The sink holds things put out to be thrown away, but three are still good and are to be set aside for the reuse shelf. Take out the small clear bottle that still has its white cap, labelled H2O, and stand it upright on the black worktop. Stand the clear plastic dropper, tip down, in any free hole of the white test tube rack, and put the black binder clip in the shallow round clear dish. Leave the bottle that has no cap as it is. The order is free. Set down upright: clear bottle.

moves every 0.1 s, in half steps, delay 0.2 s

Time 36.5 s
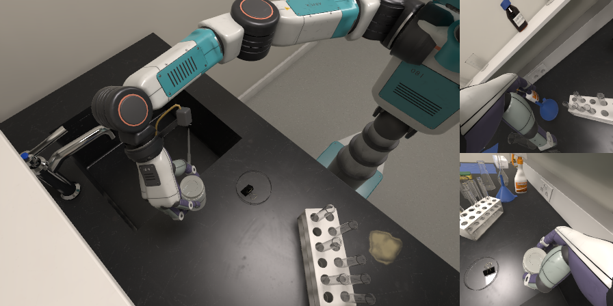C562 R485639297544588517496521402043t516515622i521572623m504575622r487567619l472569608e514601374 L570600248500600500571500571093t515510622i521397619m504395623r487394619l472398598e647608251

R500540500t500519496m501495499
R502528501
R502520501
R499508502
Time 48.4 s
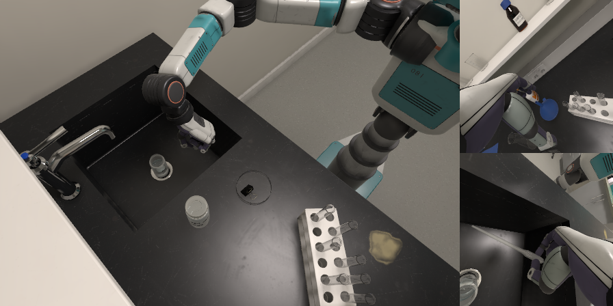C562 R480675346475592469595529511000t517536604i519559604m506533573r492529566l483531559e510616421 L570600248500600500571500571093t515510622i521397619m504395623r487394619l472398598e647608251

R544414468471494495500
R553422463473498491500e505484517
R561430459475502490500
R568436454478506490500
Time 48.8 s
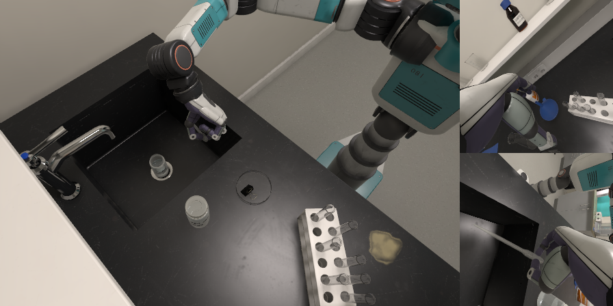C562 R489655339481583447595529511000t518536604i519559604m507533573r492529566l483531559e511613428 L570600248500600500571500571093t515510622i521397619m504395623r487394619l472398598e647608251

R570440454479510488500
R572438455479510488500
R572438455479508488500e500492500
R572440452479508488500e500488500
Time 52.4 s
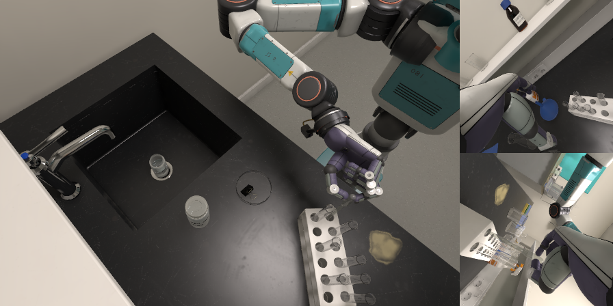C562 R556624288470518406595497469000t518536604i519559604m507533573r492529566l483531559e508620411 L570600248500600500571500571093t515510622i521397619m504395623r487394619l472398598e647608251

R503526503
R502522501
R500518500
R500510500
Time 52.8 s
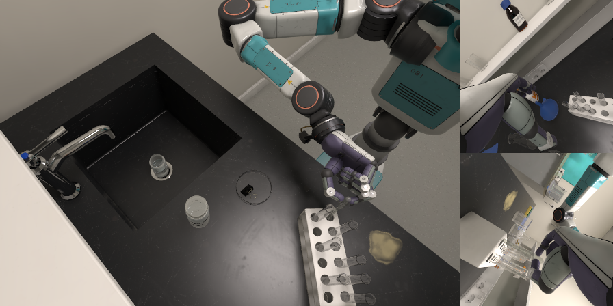C562 R557631290469516406595498469000t518536604i519559604m507533573r492529566l483531559e509627412 L570600248500600500571500571093t515510622i521397619m504395623r487394619l472398598e647608251

hold
Rt501504498i500496499
hold
Ri500498499
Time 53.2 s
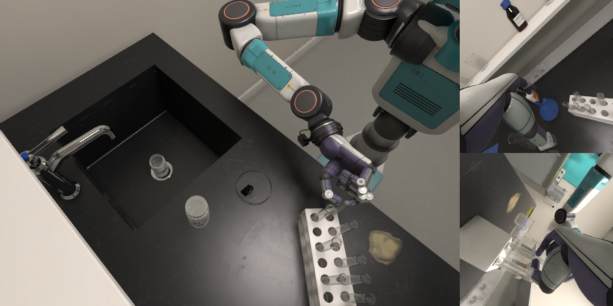C562 R557633289469516406595498469000t518537604i519558603m507533573r492529566l483531559e510629413 L570600248500600500571500571093t515510622i521397619m504395623r487394619l472398598e647608251

Rt500501499i500499499r500500499
Rt500499500i500500499r500500501
Ri500501500r499500500
Rt500498500r500500499
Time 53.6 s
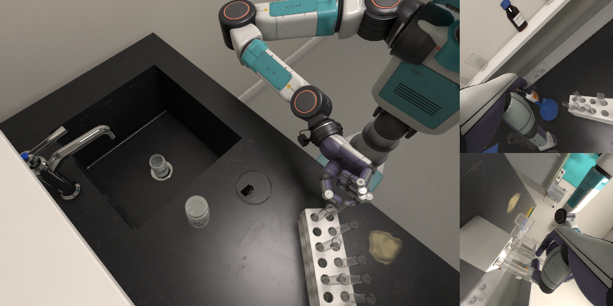C562 R557634289469516406595498469000t518537604i519558604m507533573r492529566l483531559e510629413 L570600248500600500571500571093t515510622i521397619m504395623r487394619l472398598e647608251

Rt500498500i500502501m500500501r499500500l500500501
Rt500495501i499506501m500500505r500500504l499501504
Rt500492500i499509501m500500507r499501507l500500505
Rm500500507r499501507l501500506
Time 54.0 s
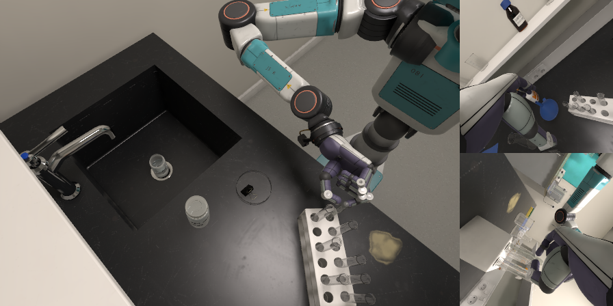C562 R557634289469516406595498469000t518535604i519559604m507533573r492529566l483530559e510629413 L570600248500600500571500571093t515510622i521397619m504395623r487394619l472398598e647608251

Rm500503509r499502506l500500506
Rm500503506r500501503
Rm500501503r500501503
R502500504m500501502l500501502
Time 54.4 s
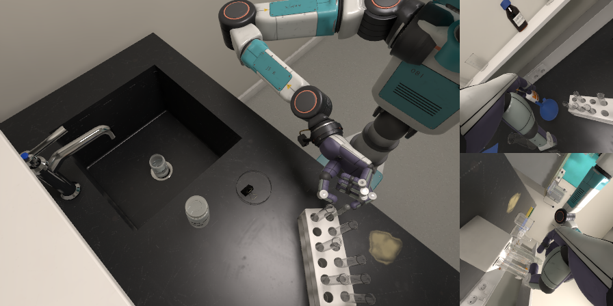C562 R557634289469516406595498469008t518527604i518568605m507533581r491530574l483530565e510629413 L570600248500600500571500571093t515510622i521397619m504395623r487394619l472398598e647608251

R504496514m500501502l500501502
R508490525r500500501l500502503
R508484535l500501502
R505474542t499498500i499502500
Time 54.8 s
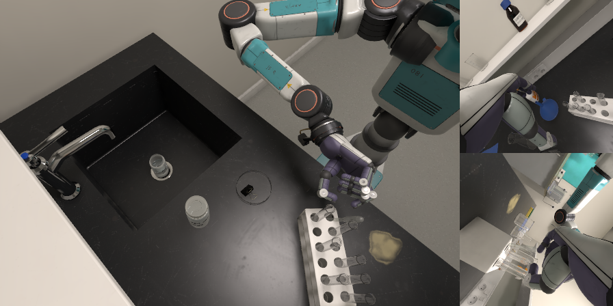C562 R557633291470516406595498469010t518527604i518568605m507535586r491531577l482531568e510629414 L570600248500600500571500571093t515510622i521397619m504395623r487394619l472398598e647608251

R491454539t499495501i499506500
R479438532t499492502i499509500
R476436524t499491503i499510502
R477442520
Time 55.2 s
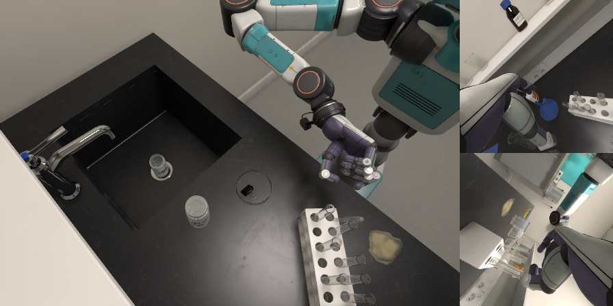C562 R557627299469516406595498469013t517525604i517570605m507536586r491531578l482532570e510623422 L570600248500600500571500571093t515510622i521397619m504395623r487394619l472398598e647608251

R479452516i499503501
R484464513
R492480507
R497492503
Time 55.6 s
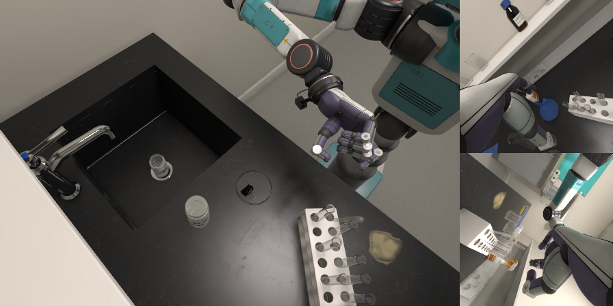C562 R552615304469516406595498469026t516516607i516580607m507536586r491531578l482532570e512609430 L570600248500600500571500571093t515510622i521397619m504395623r487394619l472398598e647608251

hold
hold
hold
hold
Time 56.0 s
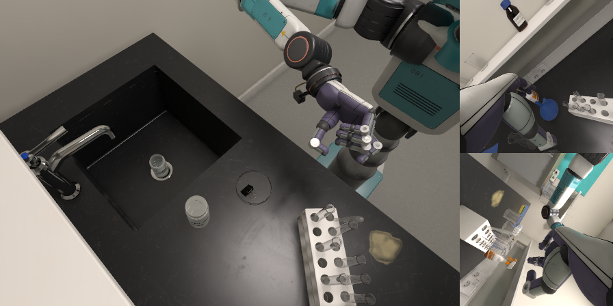C562 R551612304469516406595498469027t516516607i516580606m507536586r491531578l482532570e512607431 L570600248500600500571500571093t515510622i521397619m504395623r487394619l472398598e647608251

R503500500
R503502500
hold
hold
hold
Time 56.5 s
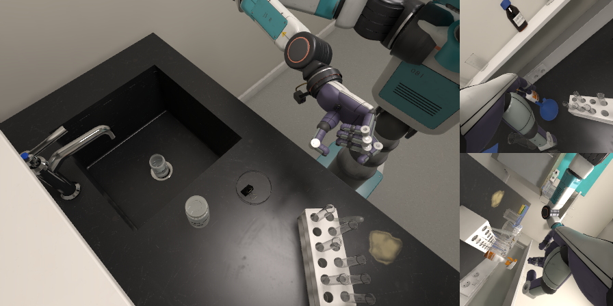C562 R551612304469516406595498469027t516516607i516580606m507536586r491531578l482532570e512607431 L570600248500600500571500571093t515510622i521397619m504395623r487394619l472398598e647608251

Rt500499501i500501502
Rt500496505i499507508
Rt502487512i499515512
Rt500480513i500519510
Rt497479509i501515504
Rt499486504i501507501
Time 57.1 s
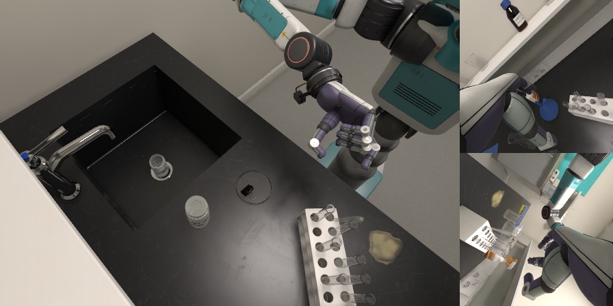C562 R551612304469516406595498469040t517508616i515591617m507536586r491531578l482532570e512607431 L570600248500600500571500571093t515510622i521397619m504395623r487394619l472398598e647608251

Rt501493501i500504499
hold
Rt499499500
R499500492503502500500t498504500i500497501
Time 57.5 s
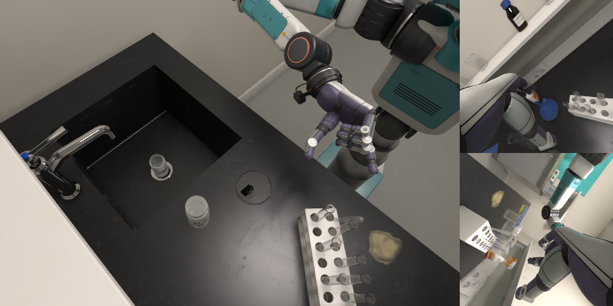C562 R551612304469516406595498469064t516490622i515603619m507536586r491531578l482532570e512607431 L570600248500600500571500571093t515510622i521397619m504395623r487394619l472398598e647608251

R495502478510502500500t498508500i500494502
R498506468519502502500t499511500i500491503
R506510464525506504500t500511500i500492502
R518514468527512504500t500511500i500492502
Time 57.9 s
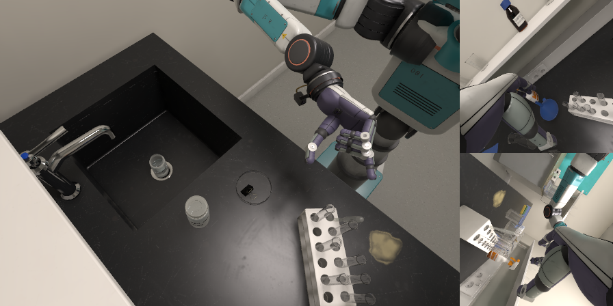C562 R550613301468521407595500468057t515496622i515599620m507536586r491531578l482532570e511606428 L570600248500600500571500571093t515510622i521397619m504395623r487394619l472398598e647608251

R526514477527516504500t500511500i500491502
R531516484529518505500t500509500i500491502
R533516485529518505500t500507500i500490501
R533516485529520505500t500505500i499490501
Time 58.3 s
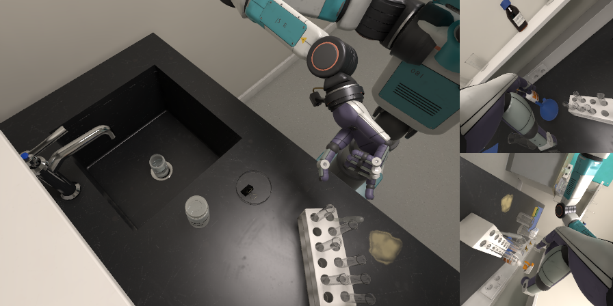C562 R554617295459538417591511460038t515509622i515588622m507536586r491531578l482532570e509600414 L570600248500600500571500571093t515510622i521397619m504395623r487394619l472398598e647608251

R533516485529520505500t500504500i499490500
R533518485527518504500t500505500i500490500
R533518485527518504500t500506500i500494500e528450420
R531516484529520505500t500507500i500495500
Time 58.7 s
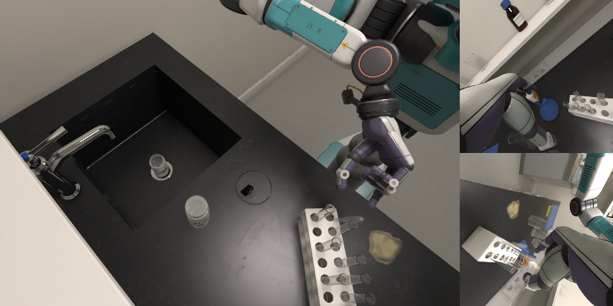C562 R561622292447553434584524451025t515515622i515576623m507536586r491531578l482532570e511591396 L570600248500600500571500571093t515510622i521397619m504395623r487394619l472398598e647608251

R533516485529518505500t500507500
R530520485527516504500t500499499i500494499r500500499
R523520485525516504500t500503500i500499500
R510520485517512504500t500502500i500501500
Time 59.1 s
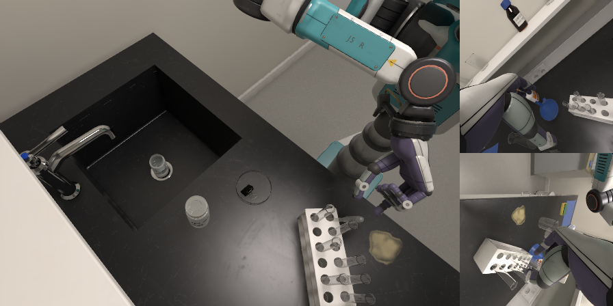C562 R567626289437563455576538447015t515523622i515570623m507536586r491531578l482532570e518581379 L571600248500600500571500571093t515510622i521397619m504395623r487394619l472398598e647608251

R494522485509506502500
R483522489
R482518493500500500500
R485514493
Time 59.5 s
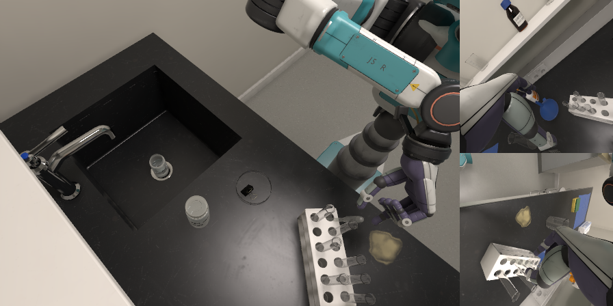C562 R568631286432566467571546446013t515525622i515570623m507536586r491531578l482532570e524579368 L571600248500600500571500571093t515510622i521397619m504395623r487394619l472398598e647608251

R485514493
R488510496
R494504498
hold
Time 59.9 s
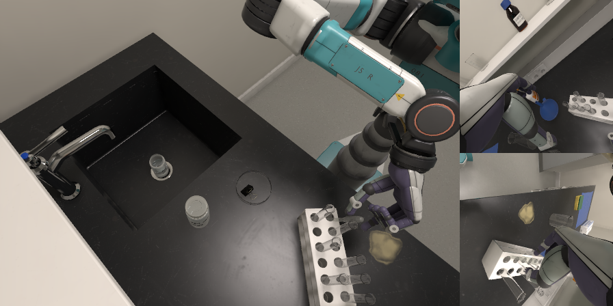C562 R564635285432566467571546446013t515525622i515570623m507536586r491531578l482532570e522582368 L571600248500600500571500571093t515510622i521397619m504395623r487394619l472398598e647608251

hold
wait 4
R500498503
hold
R500498500
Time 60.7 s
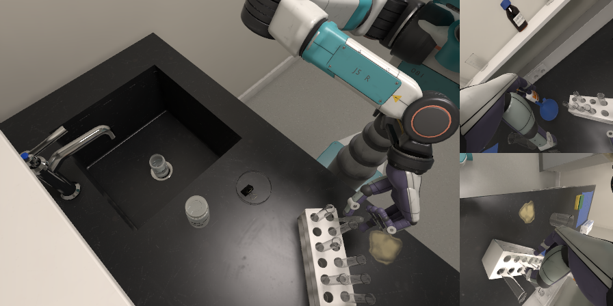C562 R564635285432566467571546446013t515525622i515570623m507536586r491531578l482532570e522582368 L570600248500600500571500571093t515510622i521397619m504395623r487394619l472398598e647608251

hold
Rt500502500i500496500
R502498501t500503499i500495499
R502498504t500507498i501491499m500499498r500499497l501500499
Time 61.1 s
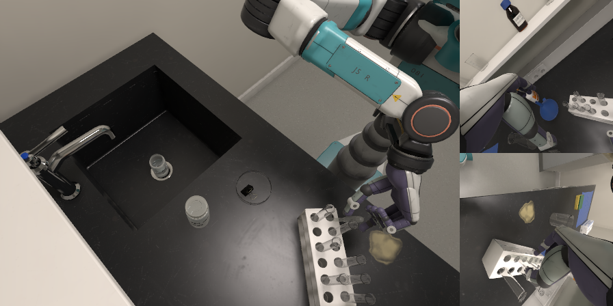C562 R564635285432566467571546446013t515525622i515570623m507536586r491531578l482532570e522582368 L570600248500600500571500571093t515510622i521397619m504395623r487394619l472398598e647608251

Rt500503500i501497500m500501500r499500500l500500501
Rt500503500r500500501
Rt500502501i500499500m500501501r500500501
Rt500504500i500496499
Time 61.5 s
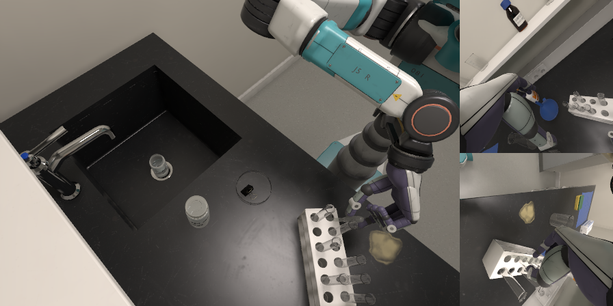C562 R564635285432566467571546446004t515530621i516563622m507536585r491531577l482532569e522582369 L570600248500600500571500571093t515510622i521397619m504395623r487394619l472398598e647608251

Ri500495499
Rt500505500
Ri500503500
Rt500501500i500502501
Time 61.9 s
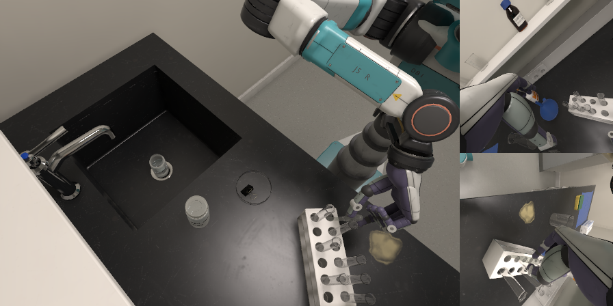C562 R564635285432566467571546446000t515533622i516560622m507537586r491531579l481532571e522582369 L570600248500600500571500571093t515510622i521397619m504395623r487394619l472398598e647608251

Rt500503498i500496499m500499498r500500497l501500499
Rt501505498i501493499m500498496r500499496l502499496
Rm500498496r500499496
Rt501506498m500498496r500499496l502499496
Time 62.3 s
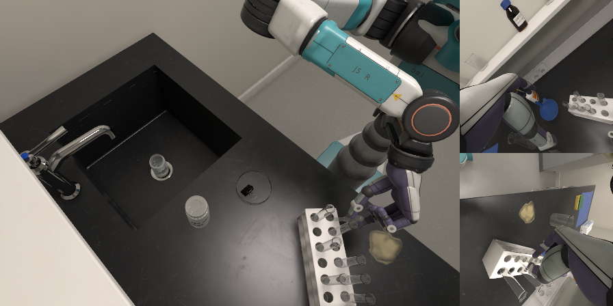C562 R564635285432566467571546446000t515535621i516560622m507536586r491531578l482532570e522582369 L570600248500600500571500571093t515510622i521397619m504395623r487394619l472398598e647608251

R497494503497500495500t500508498i501493498m500498496r500499496l502500496
R495488503493502489500m500499496r500499496l501500496
R491484505490502487500m500499496r500499496l501500497
R489484507490502484500m500499496r500499496l501500497
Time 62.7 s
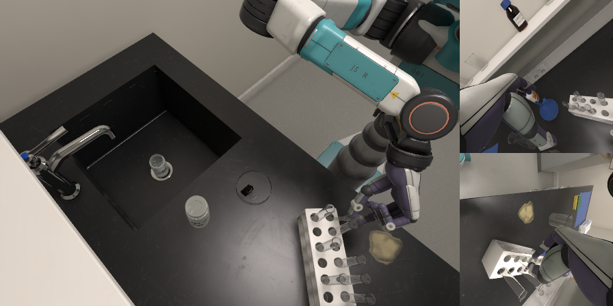C562 R564634285434567466572543445000t516536621i516560622m507534580r492530573l483531564e521582370 L571600248500600500571500571093t515510622i521397619m504395623r487394619l472398598e647608251

R488486508488500480500m500499496r500499496
R487488510488500480500
R487492510488500480500m500500497r500500496l500500499
R489492507487500482500e484520539
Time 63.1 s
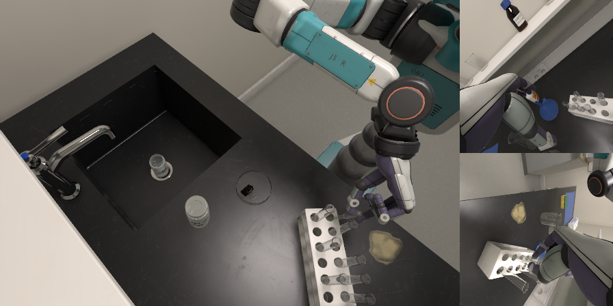C562 R561631287443572461576528441000t515536622i516560622m507533576r492529569l484531560e517586377 L570600248500600500571500571093t515510622i521397619m504395623r487394619l472398598e647608251

R489494507488500483500
R489496507490500484500
R491498505493500487500
R495498503495500491500
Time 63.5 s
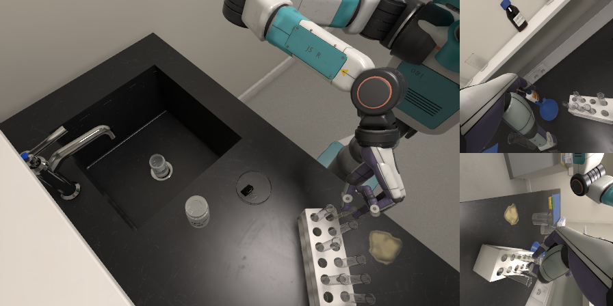C562 R559630288453575454579512439000t515536622i516560622m507533573r492529567l483531559e513591386 L571600248500600500571500571093t515510622i521397619m504395623r487394619l472398598e647608251

R499502502497500495500
R500506500
R500508500
R500506500
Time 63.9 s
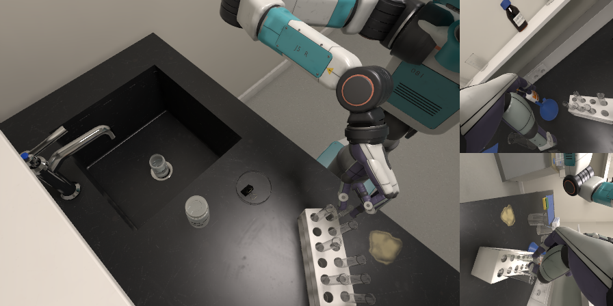C562 R558630288458576451579505439000t515536622i516560622m507533573r492529567l483531559e511594391 L570600248500600500571500571093t515510622i521397619m504395623r487394619l472398598e647608251

R502504501
hold
hold
hold
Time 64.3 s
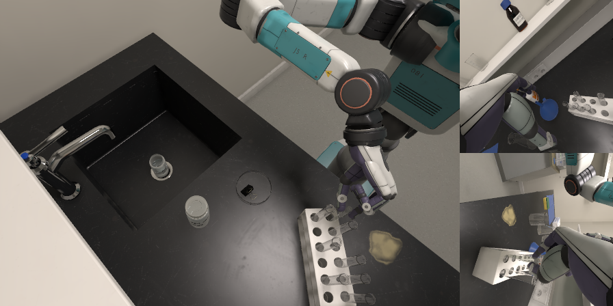C562 R558632288458576451579505439000t515536622i516560622m507533573r492529567l483531559e511595390 L570600248500600500571500571093t515510622i521397619m504395623r487394619l472398598e647608251

R499494502
R500490500
R504492498505500504500
R505498497507500508500
R505502497505500507500
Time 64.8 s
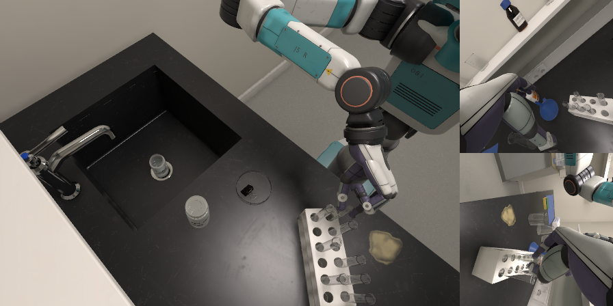C562 R558630288457577452579506439000t515536622i516560622m507533573r492529567l483531559e511595391 L570600248500600500571500571093t515510622i521397619m504395623r487394619l472398598e647608251

R501506498
hold
hold
R502500501
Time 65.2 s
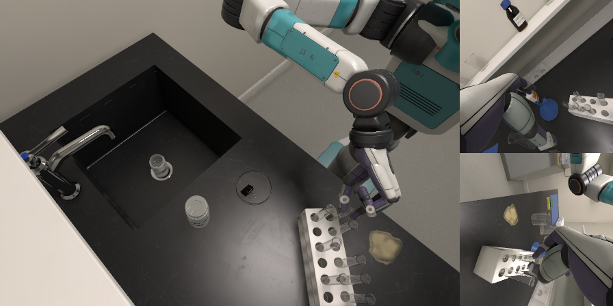C562 R559631288455576454579511439000t515536622i516560622m507533573r492529567l483531559e512593388 L570600248500600500571500571093t515510622i521397619m504395623r487394619l472398598e647608251

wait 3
Rt501504499i501496499
Rt500499500i500499500r500500499
Ri500501500r500500499
Rt500499500r499500500
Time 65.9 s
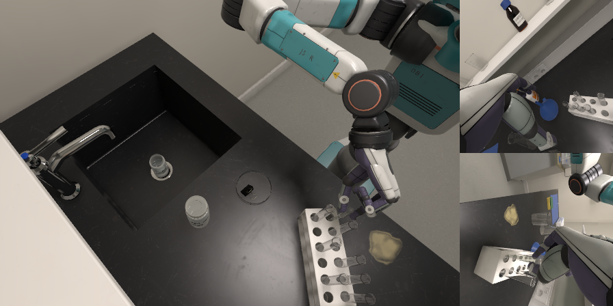C562 R559632288455576454579510439000t515536622i516560622m507533573r492529567l483531559e512594388 L570600248500600500571500571093t515510622i521397619m504395623r487394619l472398598e647608251

Ri500501500r499500500
Rt500499500i500501500r500500499
Rt500498500i500502500r500500499
hold
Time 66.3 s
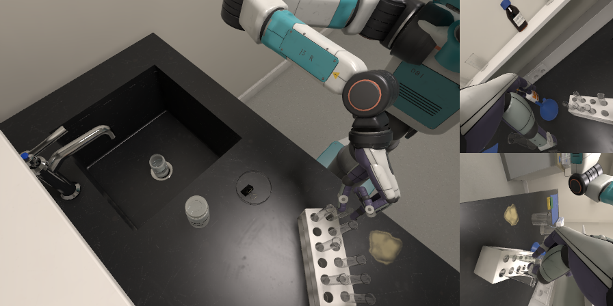C562 R559632288455576454579510439000t515535622i516562622m507533573r492529568l483531559e512594388 L570600248500600500571500571093t515510622i521397619m504395623r487394619l472398598e647608251

Rt500496500i499504500m500500504r500500503l500500504
Rt500495500i499505500m500500506r500500505l500500506
R503494503t500495500i499504501m500500507r500500505l500500505
R508486509m500503508r500501503l500500505
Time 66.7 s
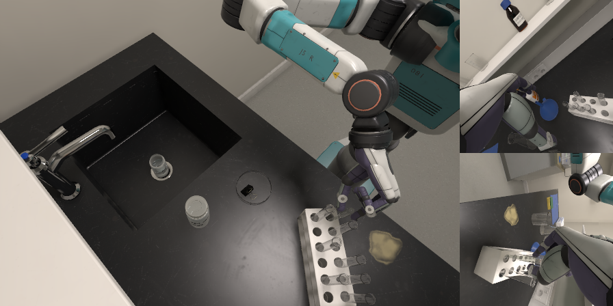C562 R559632288455576454579510439001t515532622i516564622m507533574r492529568l483531560e512594388 L570600248500600500571500571093t515510622i521397619m504395623r487394619l472398598e647608251

R513474516m500503506r500501503l500500504
R516466518m499503505
R516458521t500497500i500503500m499502503r500501503l500501502
R516444525t500493500i500506500l500501502e506466518
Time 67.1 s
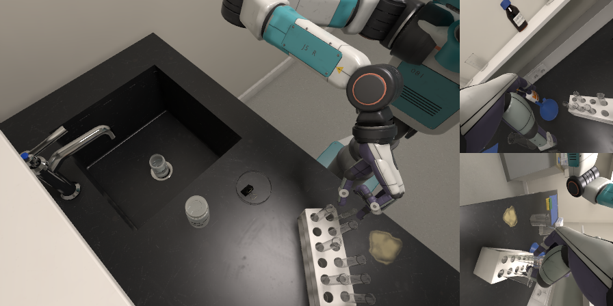C562 R560629289455576454579510439008t515528622i515568623m507535583r492529574l482530566e512592388 L570600248500600500571500571093t515510622i521397619m504395623r487394619l472398598e647608251

R510440529t500490500i500509500e507464523
R507440526t500490500i500510500r499501501l500502503e506470521
R504448521l500501502e507474516
R503458515
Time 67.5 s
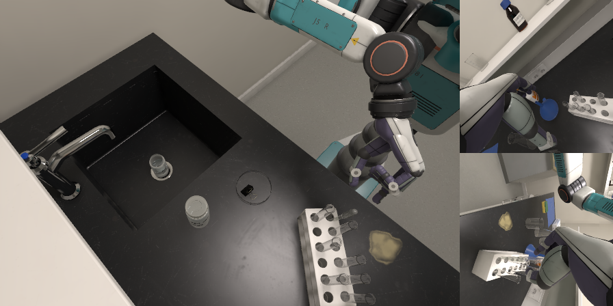C562 R563617295455576454579510439018t515522622i515573623m506537586r492530577l482531568e513585392 L570600248500600500571500571093t515510622i521397619m504395623r487394619l472398598e647608251

R504474511
R501488506
hold
hold
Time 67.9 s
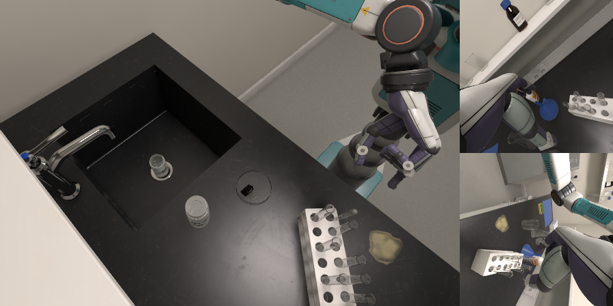C562 R564609298455576454579510439028t515516622i515580623m506537586r491531578l482532570e514581395 L570600248500600500571500571093t515510622i521397619m504395623r487394619l472398598e647608251

hold
hold
hold
hold
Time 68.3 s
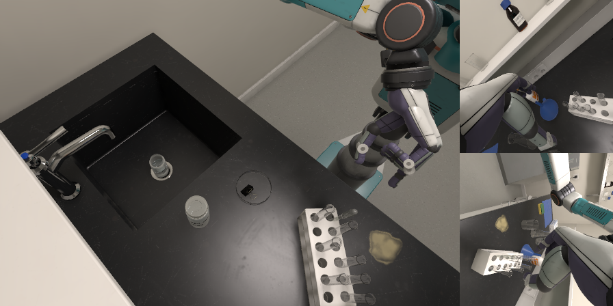C562 R564608298455576454579510439028t515515622i515580623m506537586r491531578l482532570e514581395 L570600248500600500571500571093t515510622i521397619m504395623r487394619l472398598e647608251

hold
hold
hold
hold
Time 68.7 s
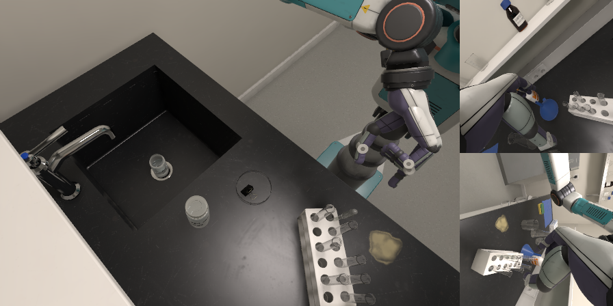C562 R564608298455576454579510439028t515515622i515580623m506537586r491531578l482532570e514581395 L570600248500600500571500571093t515510622i521397619m504395623r487394619l472398598e647608251

done
